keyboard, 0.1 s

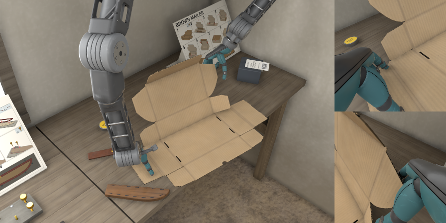R 208 797 1177, 2 88 -48, -88 24 40, 49, tips 15 3 125, 15 90 125, 7 44 74, -10 40 66. L -72 955 838, 34 93 13, 36 0 -93, 73, tips 18 13 123, 17 -107 124, 6 -43 74, -10 -40 66. Base. Camera 966, 1 65 76, 100 -1 0

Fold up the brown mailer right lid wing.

R> d8 r5 s13 i1 l1 L> x3 thumb -1 0 0
